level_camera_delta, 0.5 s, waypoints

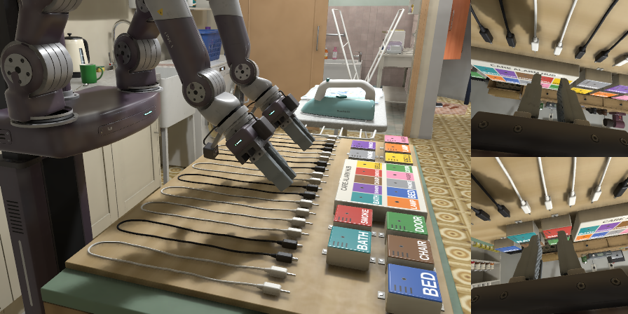R 92 285 707, 67 71 -22, 31 0 95, 26. L 172 287 948, 67 71 -22, 32 -1 95, 26. Base. Camera 390, 0 32 95, 100 0 0

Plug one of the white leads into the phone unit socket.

R502540501 L502540501 B500500500
